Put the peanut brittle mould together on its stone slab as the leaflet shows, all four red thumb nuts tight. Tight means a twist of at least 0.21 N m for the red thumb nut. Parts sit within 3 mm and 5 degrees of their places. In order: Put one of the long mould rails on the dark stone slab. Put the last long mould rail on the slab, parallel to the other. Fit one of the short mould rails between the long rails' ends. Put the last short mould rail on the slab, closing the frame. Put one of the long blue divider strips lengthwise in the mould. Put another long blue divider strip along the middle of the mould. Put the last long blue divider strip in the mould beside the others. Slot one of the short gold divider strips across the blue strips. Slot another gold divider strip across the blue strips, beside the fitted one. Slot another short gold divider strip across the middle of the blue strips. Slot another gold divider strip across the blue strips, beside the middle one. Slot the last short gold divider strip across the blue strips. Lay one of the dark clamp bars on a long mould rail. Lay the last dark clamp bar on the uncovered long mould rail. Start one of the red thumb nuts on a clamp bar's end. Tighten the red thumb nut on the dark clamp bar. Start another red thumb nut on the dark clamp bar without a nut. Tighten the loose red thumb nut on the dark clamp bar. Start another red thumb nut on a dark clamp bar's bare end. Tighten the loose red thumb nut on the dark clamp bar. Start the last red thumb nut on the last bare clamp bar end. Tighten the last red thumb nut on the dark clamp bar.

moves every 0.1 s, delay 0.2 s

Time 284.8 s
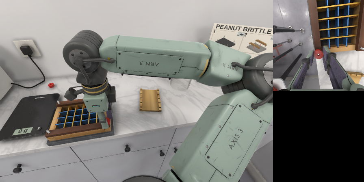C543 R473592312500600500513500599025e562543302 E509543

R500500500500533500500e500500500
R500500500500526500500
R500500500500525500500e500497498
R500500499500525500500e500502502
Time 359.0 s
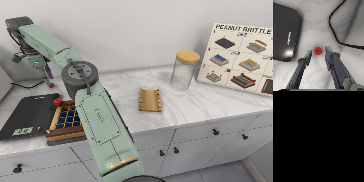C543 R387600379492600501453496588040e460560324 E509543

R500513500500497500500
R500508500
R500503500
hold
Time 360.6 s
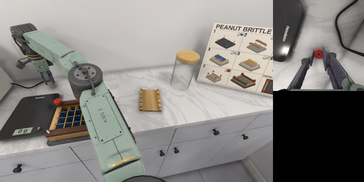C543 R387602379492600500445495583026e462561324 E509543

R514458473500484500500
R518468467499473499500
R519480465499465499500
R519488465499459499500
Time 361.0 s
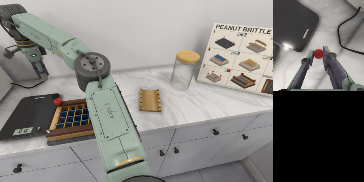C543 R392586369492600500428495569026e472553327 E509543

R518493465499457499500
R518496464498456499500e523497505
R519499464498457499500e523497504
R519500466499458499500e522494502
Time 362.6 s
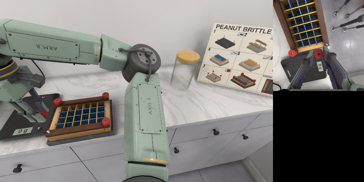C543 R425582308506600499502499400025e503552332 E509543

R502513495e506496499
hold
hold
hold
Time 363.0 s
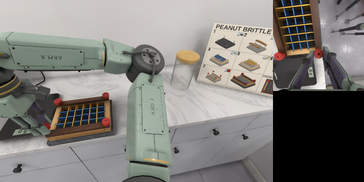C543 R427587304507600498507498400025e505552332 E509543

R499502500500500501500
R499504500501500502500
R499505500
R500505500500500501500
R500506500
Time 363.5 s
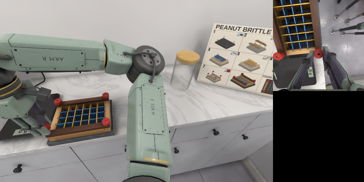C543 R426588304505600499507499400025e506553332 E509543

R500506500
R500506500
R500505500
hold
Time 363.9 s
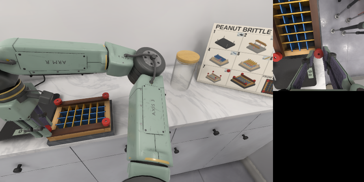C543 R426591304505600499507499400025e506554332 E509543

R500501500500502500500
R500501501500516500500
R500501501500532500500
R500501501500545500500
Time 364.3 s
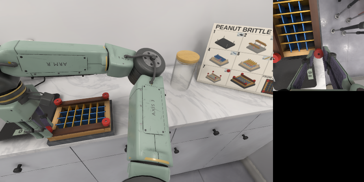C543 R426591304505600499504499400025e507553332 E509543

R500501501500551500500
R501501501500555500500e514475488
R501501501500555500500e512484492
R501501501500556500500e509495497
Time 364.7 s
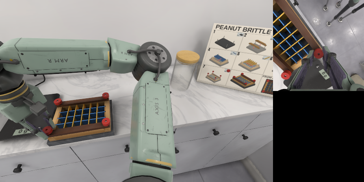C543 R427591304503600496441499419025e512545329 E509543

R501501500500555500500e506502500
R501501500500555500500e505505501
R501501500500556500500e505503500
R501501500500555500500e504502500
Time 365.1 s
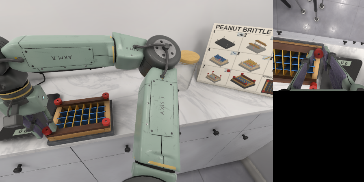C543 R427591304499600495401498489025e515544328 E509543

R500501500500556500500e503502500
R500500499500556500500e502501500
R500500499500555500500e501500500
R500500499500556500500e499501501
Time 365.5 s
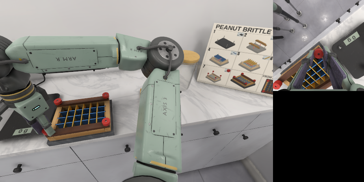C543 R427591304496600497424498565025e516545328 E509543

R500500499500555500500e499496499
R500500499500556500500e497497499
R500500499500555500500e495501501
R499500499500555500500e495498500
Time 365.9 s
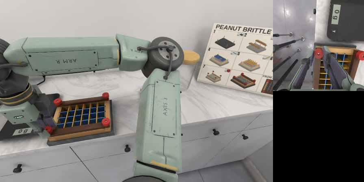C543 R427592304495600501496498600025e516544328 E509543

R499500499500556500500e494498500
R499500500500556500500e495496499
R499500500500555500500e494497500
R499500500500555500500e494499501
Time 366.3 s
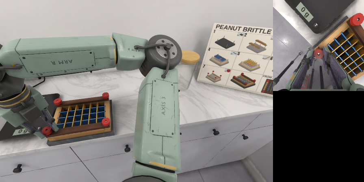C543 R427591303498600505570498571025e513543328 E509543

R499500500500556500500e495496499
R499500500500556500500e494499500
R499500500500555500500e497495498
R499500501500550500500e498495498
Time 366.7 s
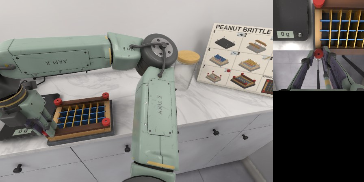C543 R427591303502600505600498498025e511542327 E509543

R499500500500540500500e498501501
R499500500500524500500
hold
hold
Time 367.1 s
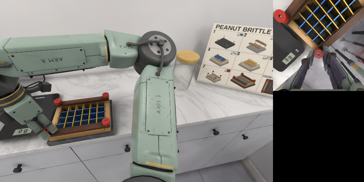C543 R426591304504600503578498437025e510541327 E509543

hold
R500500500500500500514
R500500500500500500509
hold
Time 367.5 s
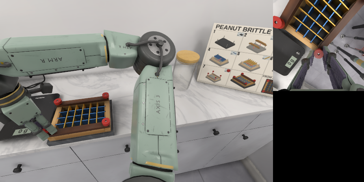C543 R426591304504600503576498435025e510541327 E509543

hold
R500500500499491500500
R500499501499475500500
R500499501498460500500e496523510
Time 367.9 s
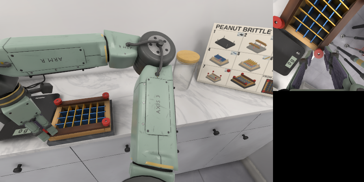C543 R426591304504600503576498435034e510542327 E509543

R500500500498450500500
R500501500497445500500e498515506
R500500500498443500500e500510504
R501500500498443501500e501502500
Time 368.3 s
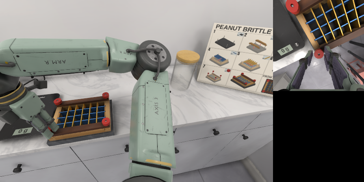C543 R426591304503600502600497492034e508550331 E509543

R500500499498443501500e504496498
R501500500499443501500e504501500
R500500500499442501500e502501500
R500500500499443500500e501502501
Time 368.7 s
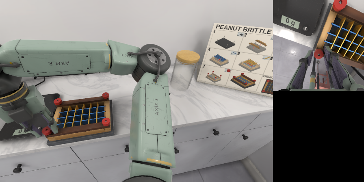C543 R427591304501600500573499569034e510551331 E509543

R500500500499442500500e501500500
R500500500500443501500e502500500
R501500500500443500500e501502501
R501500500500443500500e501498499
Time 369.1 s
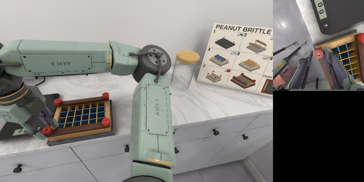C543 R427591304500600500496500600034e510551331 E509543

R500500500500444500500e500501500
R500500500500443500500e501500500
R500500500500442500500e500500500
R500500500500442500500e500500500
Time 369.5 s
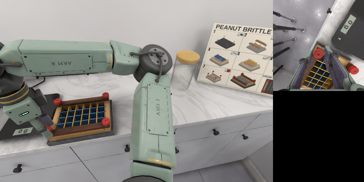C543 R427591304500600500423500564034e510552331 E509543

R500500500500443500500e501500500
R500500501500443500500e500503501
R500500501500443500500e501499500
R500500500500443500500e500500500
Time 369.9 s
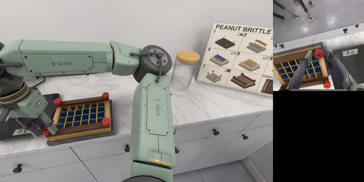C543 R427591304500600500401500485034e510552331 E509543

R500500500500443500500e500500500
R500501500500446500500e499501500
R500500500500452500500e501497499
R500500500500467500466
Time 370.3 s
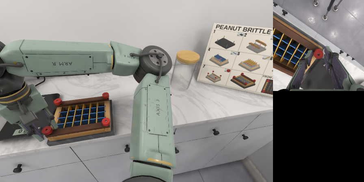C543 R427591304500600500445500417034e510552331 E509543

R500500500500485500500
hold
hold
hold
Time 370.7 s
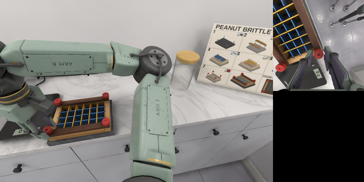C543 R427591304500600500481500402028e510553332 E509543

hold
R500499500500509500500
R500499500500524500500
R500499500500539500500e507479492
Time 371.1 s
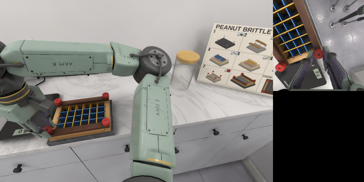C543 R427591304500600500480500402026e510552331 E509543

R500499500500551500500
R500500500500555500500e505485493
R500500500500557500500e502491495
R500500500500558500500e499497498
